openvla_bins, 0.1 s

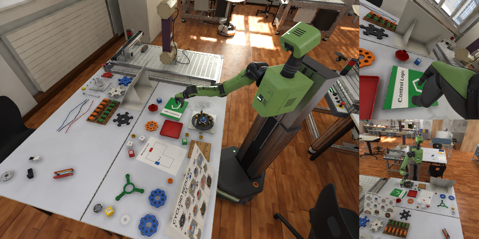R -4 -117 1386, -3 67 74, -67 -57 49, 18, tips 15 23 124, 15 70 125, 7 43 74, -10 41 66. Base. Camera 1789, 3 -67 -74

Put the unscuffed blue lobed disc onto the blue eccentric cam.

128 128 128 128 128 128 49 128 128 128 128 128 128 128 128 128 128 128 128 138 128 141
